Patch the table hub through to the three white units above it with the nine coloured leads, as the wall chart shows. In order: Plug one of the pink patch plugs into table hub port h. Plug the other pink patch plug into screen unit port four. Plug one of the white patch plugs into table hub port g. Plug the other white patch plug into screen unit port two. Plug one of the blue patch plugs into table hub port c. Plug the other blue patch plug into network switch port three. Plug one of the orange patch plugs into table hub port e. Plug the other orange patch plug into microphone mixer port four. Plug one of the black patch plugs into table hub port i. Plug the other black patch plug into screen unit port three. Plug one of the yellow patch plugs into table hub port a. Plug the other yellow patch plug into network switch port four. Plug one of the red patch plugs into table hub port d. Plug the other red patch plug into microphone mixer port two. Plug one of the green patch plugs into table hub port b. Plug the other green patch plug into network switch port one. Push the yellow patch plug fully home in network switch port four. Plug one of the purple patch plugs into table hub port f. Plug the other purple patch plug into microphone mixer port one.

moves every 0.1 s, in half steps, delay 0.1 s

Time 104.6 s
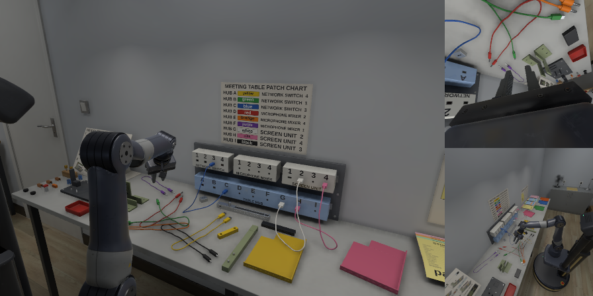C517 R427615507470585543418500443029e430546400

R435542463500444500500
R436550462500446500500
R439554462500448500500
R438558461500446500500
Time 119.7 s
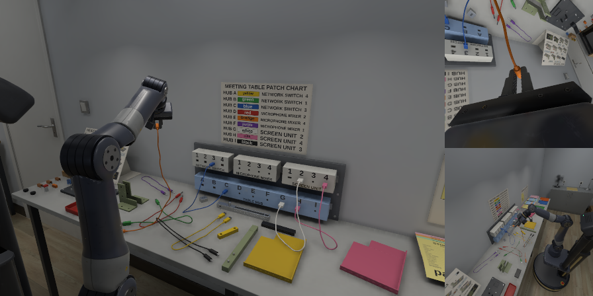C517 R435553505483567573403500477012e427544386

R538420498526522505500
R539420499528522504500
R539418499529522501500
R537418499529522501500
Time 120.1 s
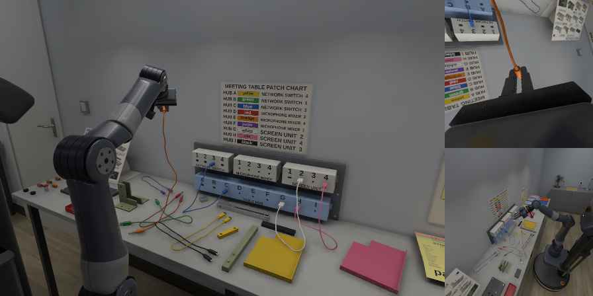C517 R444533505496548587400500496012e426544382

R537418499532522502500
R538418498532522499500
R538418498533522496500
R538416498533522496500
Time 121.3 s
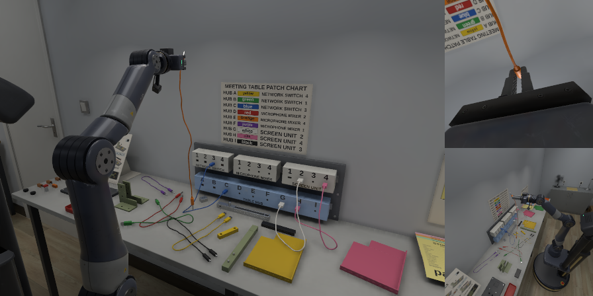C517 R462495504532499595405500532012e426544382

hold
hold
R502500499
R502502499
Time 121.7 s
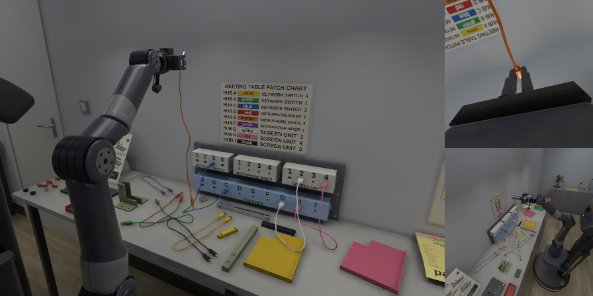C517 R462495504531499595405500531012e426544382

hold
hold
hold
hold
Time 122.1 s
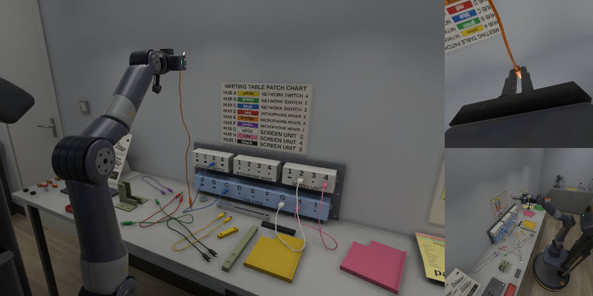C517 R462495504531499595405500531012e426544382

hold
hold
hold
hold
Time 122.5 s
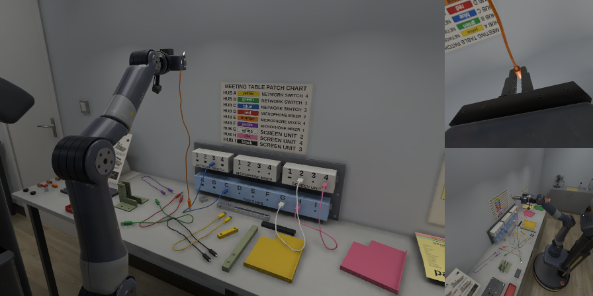C517 R462495504531499595405500531012e426544382

hold
hold
hold
hold
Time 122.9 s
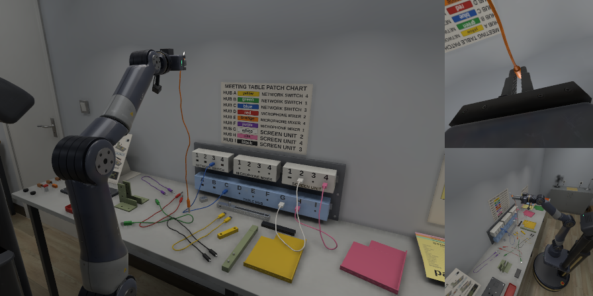C517 R462495504531499595405500531012e426544382

hold
hold
hold
hold
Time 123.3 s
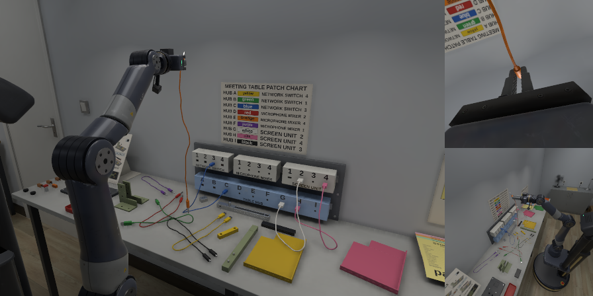C517 R462495504531499595405500531012e426544382

hold
hold
hold
hold
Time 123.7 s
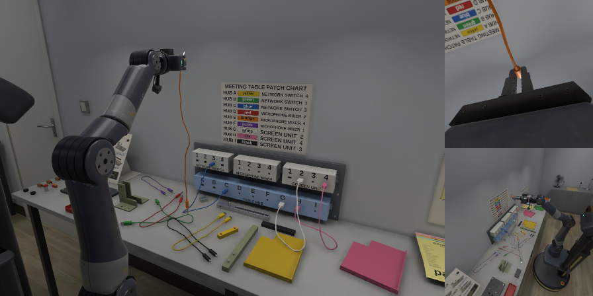C517 R462495504531499595405500531012e426544382

hold
hold
hold
hold
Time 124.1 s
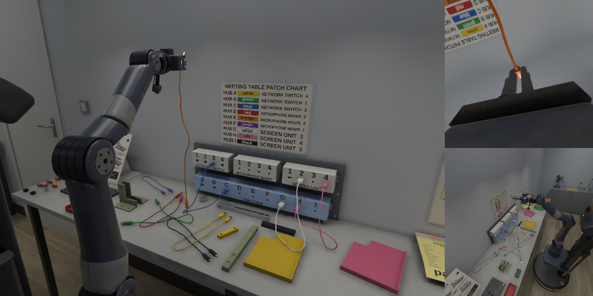C517 R462495504531499595405500531012e426544382

hold
hold
hold
hold
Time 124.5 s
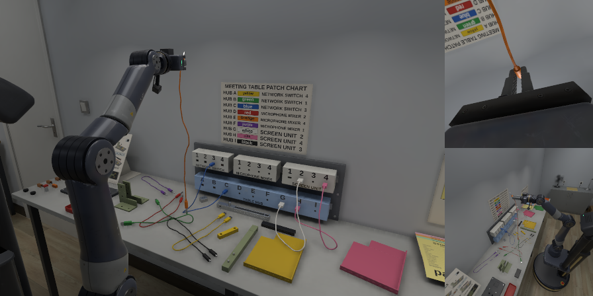C517 R462495504531499595405500531012e426544382

hold
hold
hold
hold
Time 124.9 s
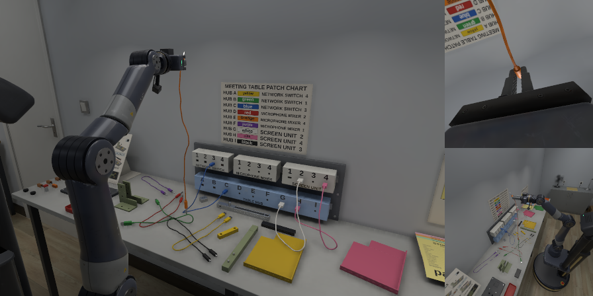C517 R462495504531499595405500531012e426544382

R528500480502506499500
R555502459503512498500
R571502447504514500500
R576502444504516500500
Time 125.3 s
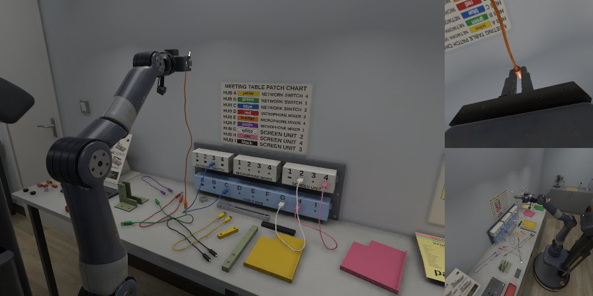C517 R472495497538496593407500538012e424544377

R580504444503518498500
R581502441505518497500
R581504441505518497500
R581504441505518497500
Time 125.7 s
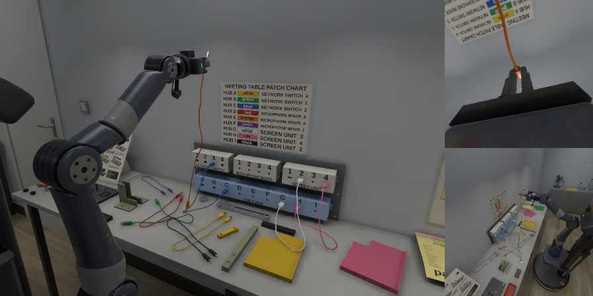C517 R489496484549492587413500549012e421545373

R582504442503518498500
R581502441503518498500
R581504441503518498500
R579506442505518497500
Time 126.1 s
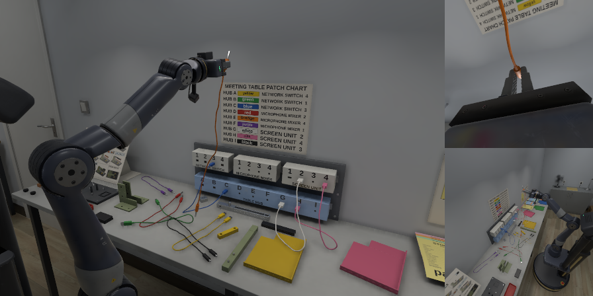C517 R504497473558489581419500559012e419545373

R581506441505518497500
R580508439503518498500
R579508442503518498500
R578510443501516497500
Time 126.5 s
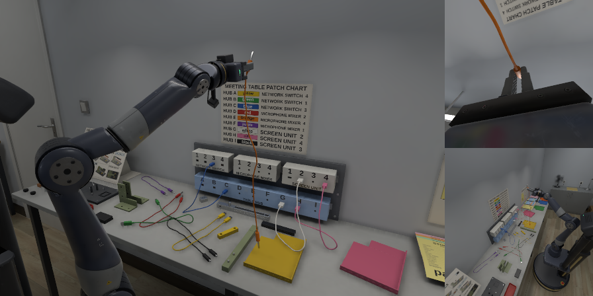C517 R523498459569485571428500570012e419545377

R579510442501516497500
R578510440503518498500
R579512442503518498500
R578512440502518499500
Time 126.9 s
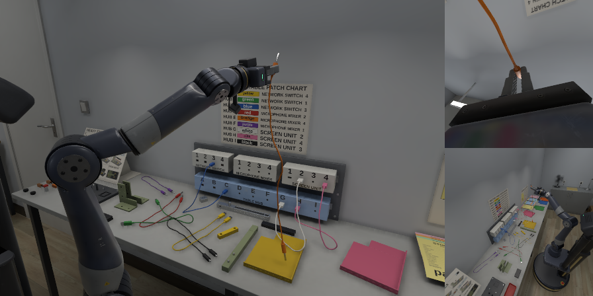C517 R541501446577483562437500578012e424544380

R578514440502518499500
R577512441501518497500
R579512442501518497500
R577514441502516499500
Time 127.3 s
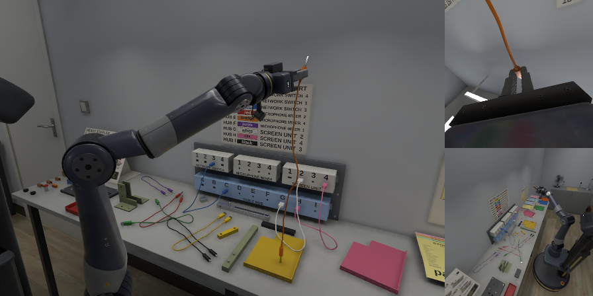C517 R556503434583482552447500585013e429544382

R577516441502516499500
R573522448500516500500
R550546479495508510500
R522576512489498521500
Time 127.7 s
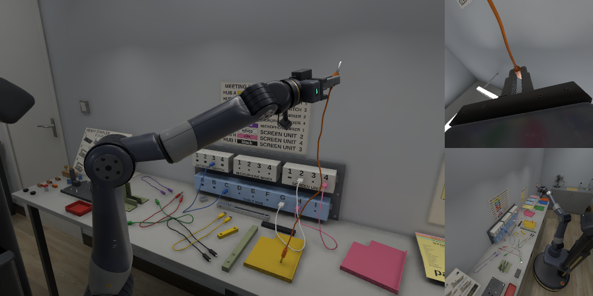C517 R572508423589483543456500590013e440545384

R486590546486490527500
R460596569482482532500
R446598580480478533500
R446598580479478531500
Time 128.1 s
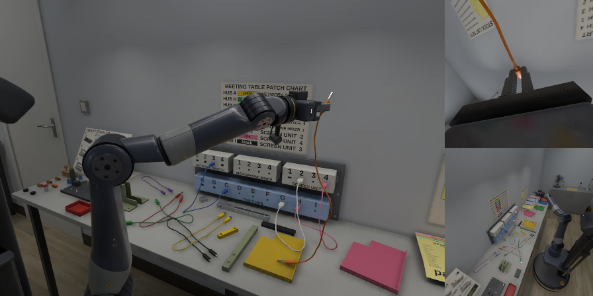C517 R566531436584510553446500584013e437545384

R448596579478480530500
R448598576477480528500
R447598577477480528500
R447596575476480526500
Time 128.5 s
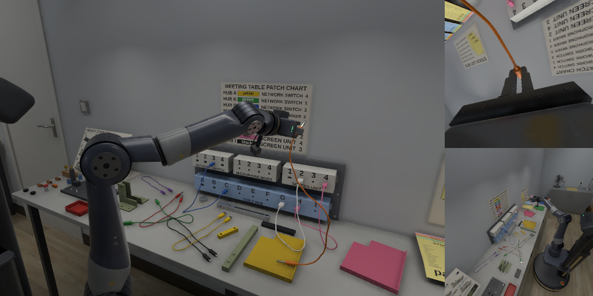C517 R556550451573533560436501577013e436545385

R447598575478480525500
R448598572479482523500
R449596569478482521500
R449598569477482519500
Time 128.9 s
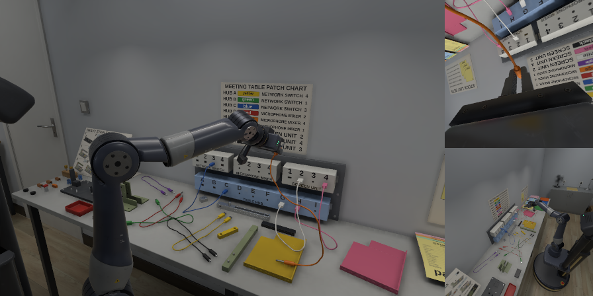C517 R543574470554558562425500566013e440546389

R450596568478484518500
R450598568478484518500
R450598568479484515500
R451598565481486514500
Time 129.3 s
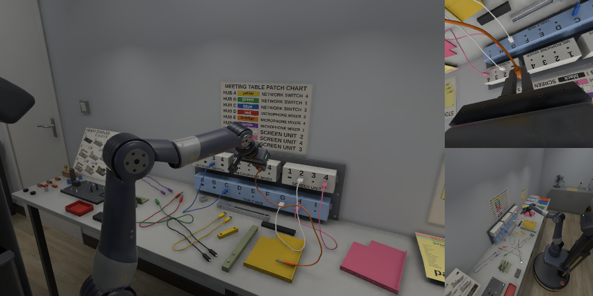C517 R532596485538574556417500556013e445548397

R454600563481486514500
R460600560481488512500
R467598553486490508500
R473596547491494505500
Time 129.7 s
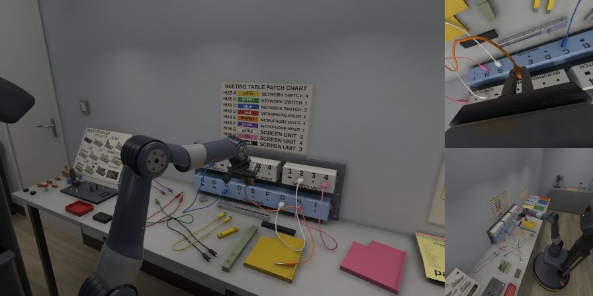C517 R523618498526584548412500548013e452552409

R481596542495496503500
R489594540
R499580540
R507562542
